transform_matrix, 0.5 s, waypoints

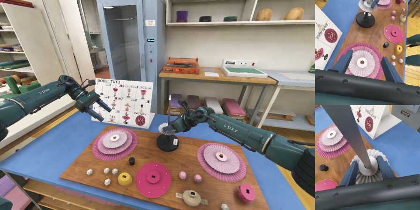R 609 126 129, 27 72 -64, 94 -34 1, 48. L 519 420 198, 14 -70 -70, -98 -19 0, 70. Base. Camera 115 26 527, 83 27 -48, 30 -95 0
right matrix: 0.215 0.939 0.267 0.609 0.601 -0.343 0.722 0.126 0.769 0.005 -0.639 0.129; gripper: 0.048
left matrix: 0.136 -0.981 0.136 0.519 -0.684 -0.192 -0.704 0.420 0.717 0.003 -0.697 0.198; gripper: 0.070
base: 0.000 0.000 0.000

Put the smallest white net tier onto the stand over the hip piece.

right matrix: 0.224 0.939 0.259 0.602 0.605 -0.343 0.719 0.105 0.764 -0.004 -0.645 0.151; gripper: 0.070
left matrix: 0.127 -0.982 0.143 0.519 -0.633 -0.191 -0.751 0.440 0.764 0.005 -0.645 0.090; gripper: 0.068
base: 0.001 0.000 0.000
